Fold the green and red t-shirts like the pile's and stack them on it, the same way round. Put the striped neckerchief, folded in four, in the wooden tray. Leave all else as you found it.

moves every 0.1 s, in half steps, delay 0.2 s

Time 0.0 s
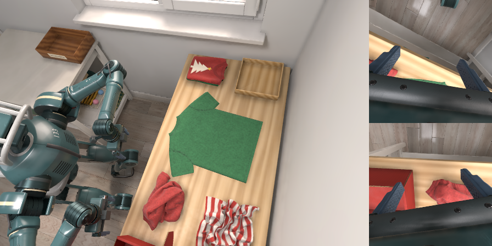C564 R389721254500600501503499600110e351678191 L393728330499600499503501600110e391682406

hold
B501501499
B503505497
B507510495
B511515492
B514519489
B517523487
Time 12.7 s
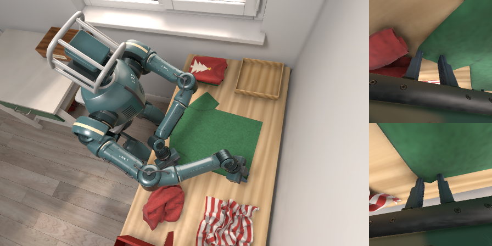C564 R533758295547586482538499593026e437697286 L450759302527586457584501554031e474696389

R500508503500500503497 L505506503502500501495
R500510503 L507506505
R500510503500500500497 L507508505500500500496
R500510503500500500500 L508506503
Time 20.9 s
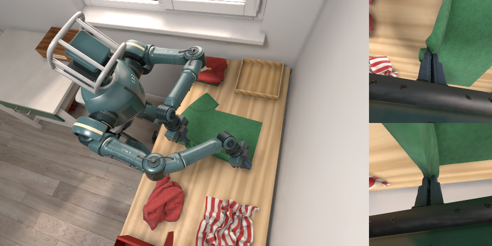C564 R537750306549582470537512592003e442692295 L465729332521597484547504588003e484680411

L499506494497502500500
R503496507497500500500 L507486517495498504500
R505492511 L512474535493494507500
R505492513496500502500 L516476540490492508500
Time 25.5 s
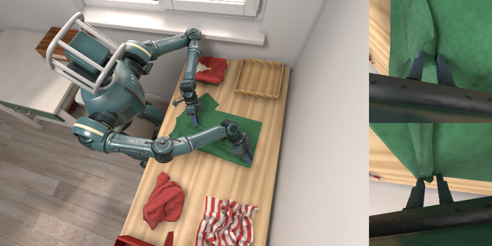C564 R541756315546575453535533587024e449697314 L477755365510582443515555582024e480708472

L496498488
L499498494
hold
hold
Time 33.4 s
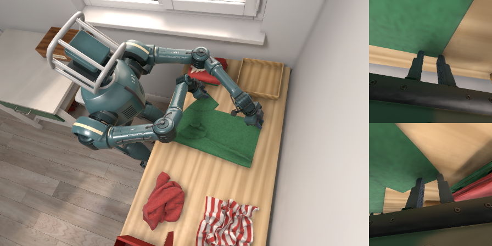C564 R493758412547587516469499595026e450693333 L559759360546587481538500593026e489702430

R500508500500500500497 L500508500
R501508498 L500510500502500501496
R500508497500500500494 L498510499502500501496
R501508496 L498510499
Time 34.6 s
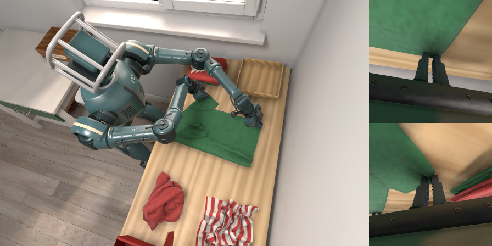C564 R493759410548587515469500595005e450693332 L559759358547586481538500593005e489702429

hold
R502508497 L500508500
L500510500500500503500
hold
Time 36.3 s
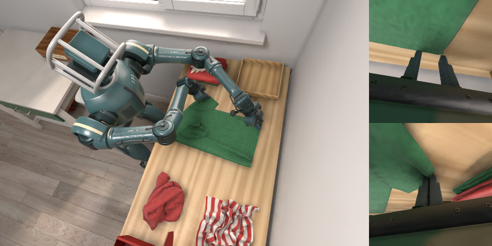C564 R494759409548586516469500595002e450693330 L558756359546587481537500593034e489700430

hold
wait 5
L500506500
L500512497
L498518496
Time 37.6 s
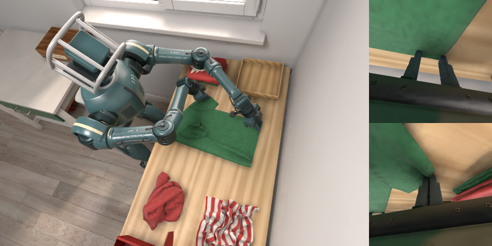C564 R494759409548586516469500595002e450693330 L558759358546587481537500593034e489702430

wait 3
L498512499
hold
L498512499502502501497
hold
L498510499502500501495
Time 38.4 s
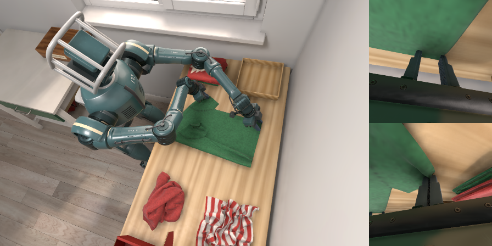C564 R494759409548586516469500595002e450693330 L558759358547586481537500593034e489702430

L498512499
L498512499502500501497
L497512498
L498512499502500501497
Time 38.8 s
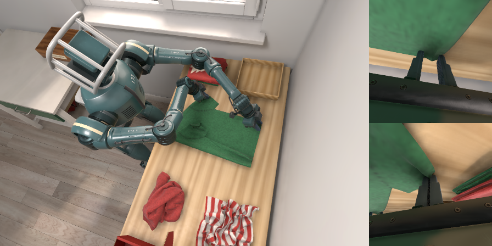C564 R494759409548586516469500595002e450693330 L558759358547586481538500593027e489702430

L497512498
L498512499502500501497
L500512497
L498512499502500501497
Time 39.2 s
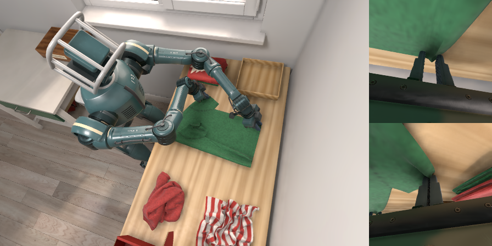C564 R494759409548586516469500595002e450693330 L557759357547586481538500593021e489702430

L498512496
L498512499502500504497
L498512496
L498512496502500501494
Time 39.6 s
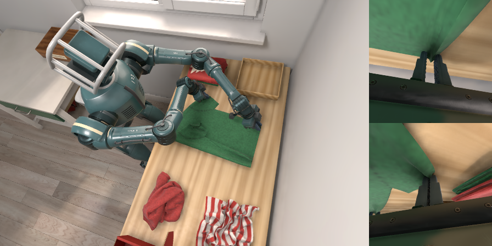C564 R494759409548586516469500595002e450693330 L557759356547586481538500593015e489702429

L496512492500500500494
L497512493
hold
hold
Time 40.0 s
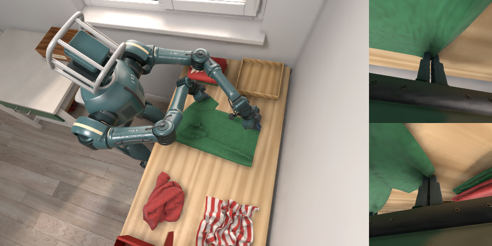C564 R494759409548586516469500595002e450693330 L557759355547586481537500593005e489702428

hold
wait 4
R500500493500502503500 L498508499
R496494488500504503500 L497506498502500501500
R495484482499506502500 L498504496
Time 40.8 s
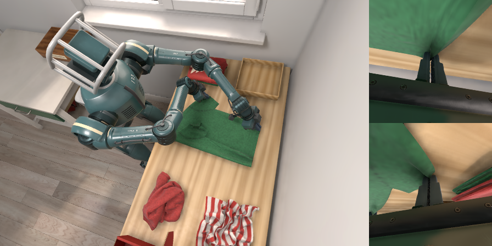C564 R494759409548586516469500595002e450693330 L556759355547586481537500593005e489702428

R493474478499508502500 L496500495503500500500
R492468477499510504500 L496496495
R491468472499510504500 L497492493
R491466472498510503500 L497490493501500498500
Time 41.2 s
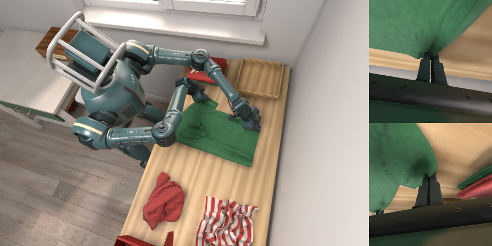C564 R492755405547587513474499597002e450691328 L556759354547586482537499593005e489702427

R489466470498510503500 L497488493
R489468470499512504500 L497490493501500498500
R489470470500512503500 L499490494502500497500
R488468468502512504500 L497490493
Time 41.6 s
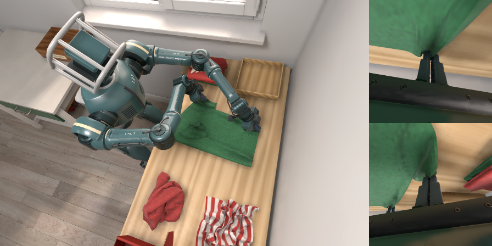C564 R490747399545589509481500598002e450686323 L555757353548586483537498593005e489701426

R488466468503514507500 L497490493502500497500
R488466468504516508500 L497490493504500498500
R488464465504516508500 L496492492504500498500
R488464465504516508500 L497492491503500495500
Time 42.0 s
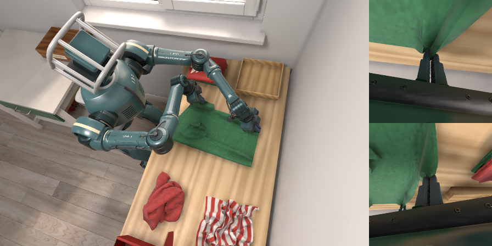C564 R487740392543590506491498600002e449682317 L555755351550585484537495593005e489699425

R488466465504516508500 L497492491503500495500
R488472465504516508500 L499492492502500497500
R487478466506516509500 L497494493502500497500
R490486469507516507500 L497496493505500496500
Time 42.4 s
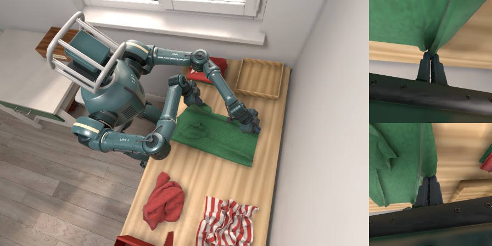C564 R485733385538592504503494600002e447678311 L554753350552584486537492592005e489698423

R491494472509514504500 L496498492505500496500
R491504472512514504500 L497500493505500496500
R489512473513514502500 L498502496505502496500
R490516476513512502500 L499504494506502495500
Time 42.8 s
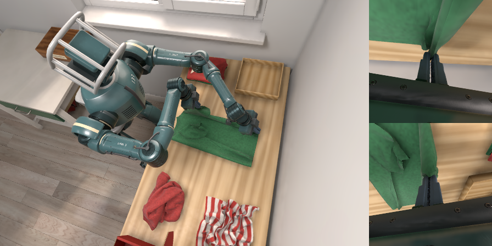C564 R482730378535593506514488598002e444677304 L553752348555583489537488592005e488697421

R492520477513512502500 L499504494506500495500
R492524477514512500500 L499504494508500496500
R492526477514512500500 L498506496507500497500
R492526477516514501500 L496506495505500496500
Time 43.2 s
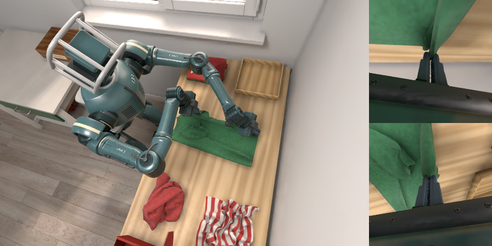C564 R480734373535593512524479595002e441681295 L553753347557581492537483591005e488697419

R491528474515514503500 L498506496506500495500
R489528473514512500500 L499504494506500495500
R489526473513512499500 L499504494505500496500
R489526470514512498500 L496504495505500496500
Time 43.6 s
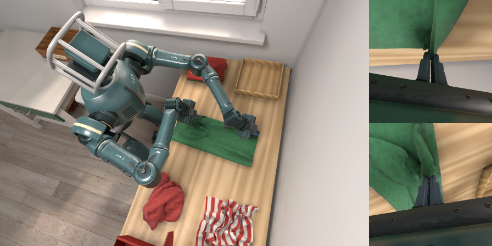C564 R478739368535592519533469589002e437687287 L552754346560580496537477590005e487698416

R489526470514512498500 L496506495508502496500
R487528469515512496500 L497506493508502496500
R488530468515512496500 L499506494506500495500
R487530466512512496500 L499504494506500495500
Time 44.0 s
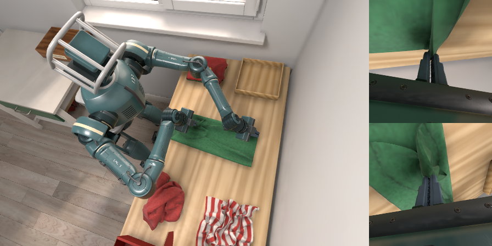C564 R475745362539589525540459582002e431693278 L552755345562578499537472589005e486698413

R487530466512510496500 L497504493506500495500
R489528470512510496500 L496504495505500496500
R489526473511508498500 L496506495505500496500
R491518482507506497500 L500504497
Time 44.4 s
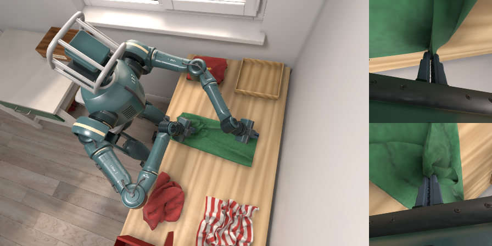C564 R473751355544584530545450574002e422700270 L551756344565576502535467588005e485699410

R495512487504504498500
R497506493503502500500
hold
hold
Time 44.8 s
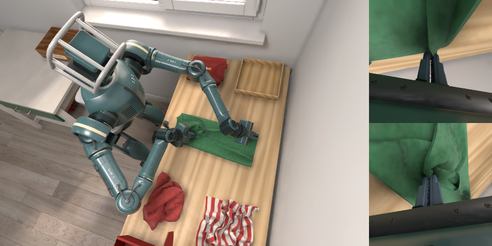C564 R471755351547582533547446570002e415704266 L551756343566575504535465587005e484699408

hold
R497502491 L500502497
R494502481 L499502494
R492504480 L496502492
R494502484500500500510 L496502492501502498504
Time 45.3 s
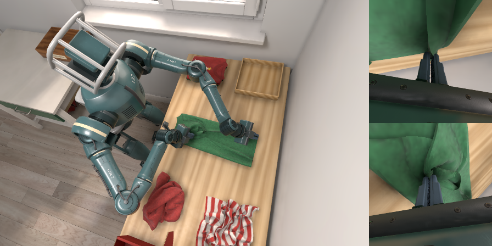C564 R471755350547582533547446570002e414704265 L551757343566575504535465587005e484699408

R496500488500500500507 L497500493
R497498491500500500510 L499500494500500500507
R497498493 L499498494
R497498493500500500511 L497498493500500500506
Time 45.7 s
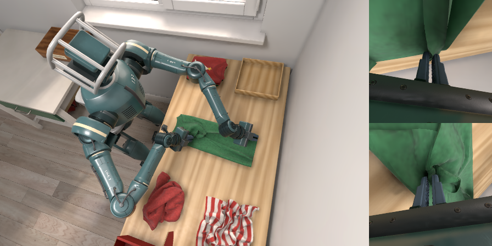C564 R469755347547582533547445570008e410704262 L550757341567574504535464586012e484699407

R497498493 L497496493
R497496493500500500504 L497496493500500500505
R497494493 L497494491
R497492491 L497492491
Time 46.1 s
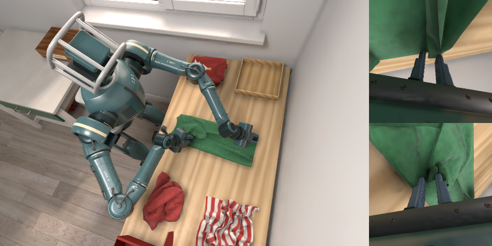C564 R469755345547582533547445570024e408703261 L550756340567574504535464587024e483699406

R496490488 L497490491
R495486487500500500506 L497488491500500500506
R495482487 L495484489
R495482487 L494482488
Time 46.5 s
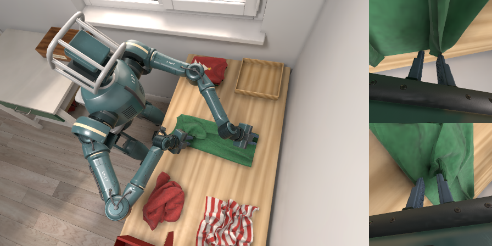C564 R468753343547582533547445569029e406702260 L549755338567574504535464587029e483699404

R498484489500504503500 L497486493496496502500
R502486490498506506500 L500490500492492504500
R508482489499510509500 L500488507488486504500
R512478486498514510503 L500486510483482503500
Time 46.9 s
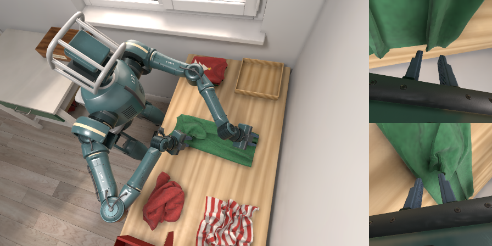C564 R467749340546583532549446569030e403700259 L548751336566575503534466588031e482697402

R513476482498516513500 L500482510479480505500
R514476483498516513500 L502482511477478508503
R517474483498516513500 L501482513475478507500
R517476483498518513500 L500484510475478507500
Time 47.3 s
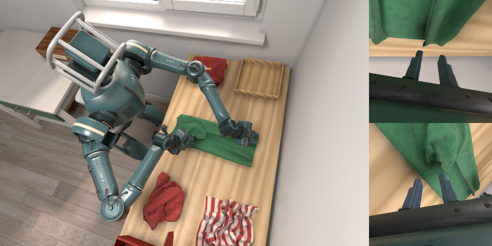C564 R470745337542587527560451564033e406696259 L548748338563578502523479595031e483696405

R519480484498518513500 L499486512475478507500
R520484482498518513503 L499490509478478507500
R521486483498518513500 L500492510478476507500
R522490486500520510500 L499494509477476508503
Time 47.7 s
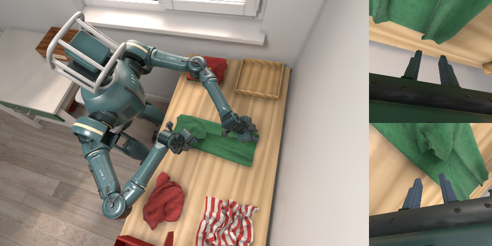C564 R473740333536591521572459556033e409692261 L548745340558581498507498600034e485694410

R524492487505524506500e510488507 L498494510477478508500
R525494486508526503500 L498496510477478508500
R527496485509526501500 L498496510479476510500
R529494486510528500500 L498496510479476510500
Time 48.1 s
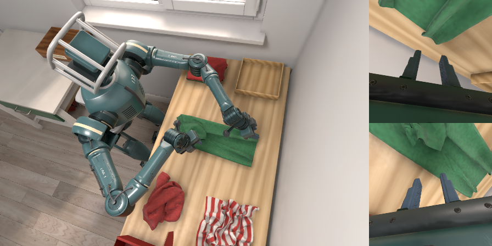C564 R478738330533593517583463543036e413690263 L548743342554584494489514598037e487695414

R529496486510528500500 L498496510479478510500
R529496486510528500500 L498498510479478510500
R532496486510528500500 L498496510479476510500
R532496486510528500503 L496498509476476510503
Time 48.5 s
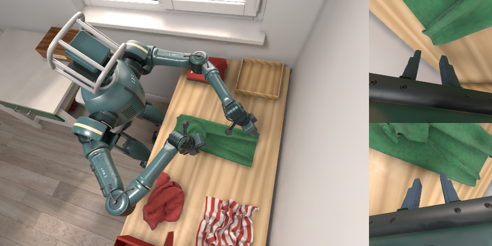C564 R484737327536592516589461522036e413690264 L548742345549587489471528592037e488695418

R532496486510528500500 L496498509476478510500
R534498487510528500500 L498498510479478510500
R535498485509526501500 L497498508479476510500
R534498487509526501500 L497500505479476510500
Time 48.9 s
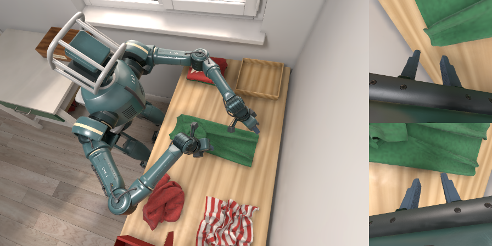C564 R491736324539591516592460500039e415691264 L547742347544588483453539579040e489697423

R535498488510528500500 L498500506479478510500
R535500488510528500500 L499500504479478510500
R535500488512526501500 L499500502479476510500
R537500489512526501500 L500500500479476512500
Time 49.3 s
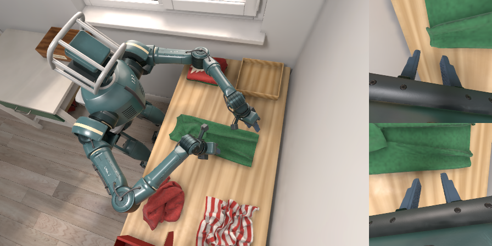C564 R499736321541590514590462479039e418691266 L547741348541588476438546563040e489699428

R538502487513524502500 L501500498481476513500
R540504489516522501500 L501502498481476513500
R540506489516522501500 L501502498481476513500
R540506489516522501500 L502502497481476513500
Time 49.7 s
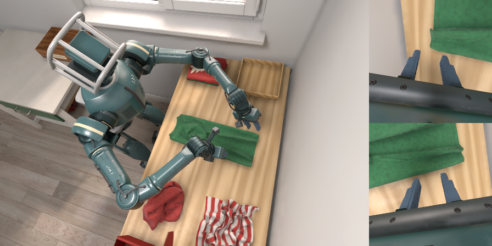C564 R507736318543589515585466459039e421693269 L547741348538588471424548543040e489701430

R542508488516522501500 L503504495483476515500
R542510488514522500500 L505506493483476515500
R541510490514522500500 L503506492484476513500
R541510490516522501500 L503506495481476513500
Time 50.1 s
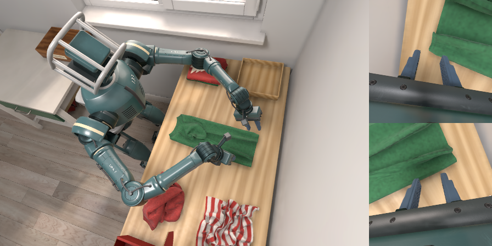C564 R516737316544588518577473442039e424695272 L547742347534587466413543522040e489703430

R540514489516522501500 L502506494481476513500
R538516490516522501500 L505508493481476513500
R536514491516522501500 L505508493483476515500
R533514494515522503500 L505510493483478515500
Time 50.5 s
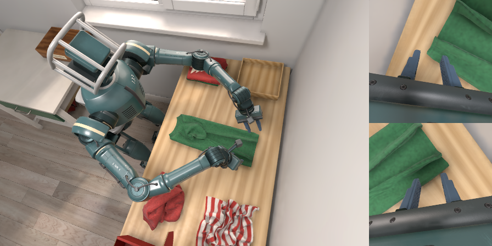C564 R525740313547586521567482428039e428698276 L548743346532586460406535500040e489705431

R531518495513522502500 L505512493483478515500
R529522496512520501500 L505514493483478517500
R528528498510518500500 L506518495484480520500
R526532498510518500500 L506522495484480520500
